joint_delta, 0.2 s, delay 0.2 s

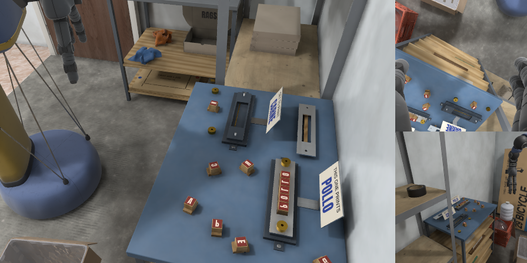R joints 12 129 -14 127 -67 30 34, 443 -600 339, 0 0 -100, 0 100 0, 152, tips 0 -92 177, 15 90 178, -15 90 178. Torso joints 682. Base. Camera 593 -1354 761, 15 70 -70, 98 -21 -1

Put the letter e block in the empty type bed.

R498500501499500501500500 B574465565
